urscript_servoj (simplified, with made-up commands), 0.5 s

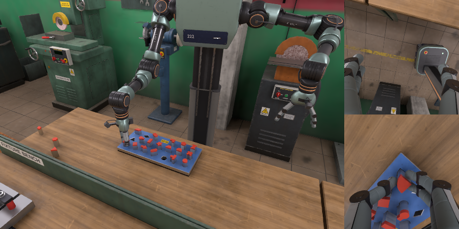R joints 28 5 62 5 -92 142, 559 -283 48, -3 0 -100, -82 -57 2, 14, tips 0 -16 145, 12 14 146, -12 15 147. L joints -23 84 112 -105 71 -67, 369 466 190, 0 0 -100, 0 -100 0, 126, tips 0 75 145, 12 -74 147, -12 -74 147. Torso joints 909. Base. Camera 1303 161 730, -82 -23 -53, -28 96 0
right: servoj([0.4948, 0.0942, 1.0788, 0.0852, -1.6006, 2.4860])
right: rq_move(227)
right: set_thumb([0.000, -0.016, 0.145])
right: set_index([0.012, 0.014, 0.146])
right: set_middle([-0.012, 0.015, 0.147])
left: servoj([-0.4009, 1.4618, 1.9590, -1.8268, 1.2418, -1.1623])
left: rq_move(0)
left: set_thumb([0.000, 0.075, 0.145])
left: set_index([0.012, -0.074, 0.147])
left: set_middle([-0.012, -0.074, 0.147])
set_torso([0.909])
set_base([0.000, 0.000, 0.0000])

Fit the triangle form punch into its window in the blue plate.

right: servoj([0.4744, 0.0968, 1.1555, 0.0890, -1.6386, 2.4872])
right: rq_move(217)
right: set_thumb([0.000, -0.018, 0.146])
right: set_index([0.012, 0.018, 0.146])
right: set_middle([-0.012, 0.018, 0.147])
left: servoj([-0.4066, 1.4699, 1.9598, -1.8224, 1.2337, -1.1598])
set_base([0.000, 0.000, 0.0002])
